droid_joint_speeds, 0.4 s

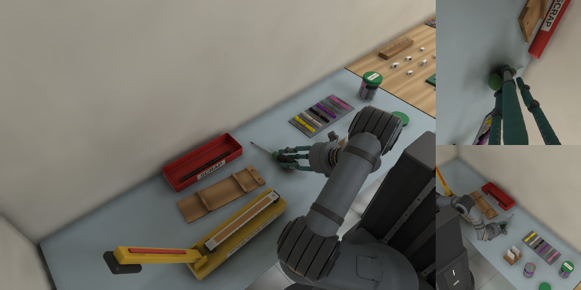R joints 53 112 55 104 60 63 38, -151 -451 29, 17 -77 -61, 91 -11 39, 40. Torso joints 704. Base. Camera 452 -4 924, -38 -54 -75, -80 60 -4

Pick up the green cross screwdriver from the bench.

[-0.11, 0.03, -0.17, -0.04, -0.11, -0.01, -0.25, 0.79, 0.000, 0.000, 0.000, 0.000]
